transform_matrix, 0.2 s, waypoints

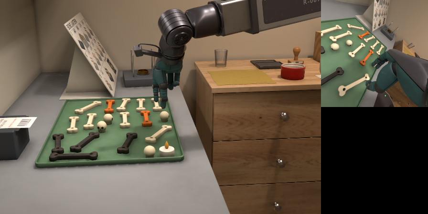R 531 251 98, 0 5 -100, 53 -84 -4, 47, tips 15 17 122, 24 79 123, 6 79 123, -9 32 79, -18 32 71. Base. Camera 110 1231 431, 38 -87 -31, -92 -39 -2
matrix: 0.845 0.534 -0.002 0.531 0.534 -0.844 0.052 0.251 0.026 -0.045 -0.999 0.098; gripper: 0.047; thumb: 0.015 0.017 0.122; index: 0.024 0.079 0.123; middle: 0.006 0.079 0.123; ring: -0.009 0.032 0.079; little: -0.018 0.032 0.071
base: 0.000 0.000 0.000

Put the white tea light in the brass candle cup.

matrix: 0.846 0.533 -0.021 0.498 0.533 -0.844 0.053 0.309 0.011 -0.055 -0.998 0.088; middle: 0.006 0.078 0.124; ring: -0.009 0.032 0.078
